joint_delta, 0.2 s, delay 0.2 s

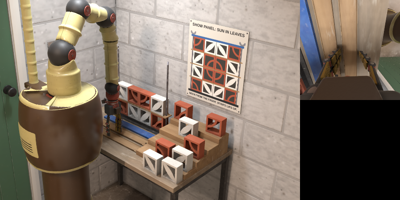R joints -19 38 61 79 -9 2 113, 416 132 48, -1 -1 -100, -100 -8 1, 66. Torso joints 410. Base. Camera -917 -1638 1255, 61 67 -41, 74 -67 1

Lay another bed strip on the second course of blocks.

R500521535443488498513500 B500500500
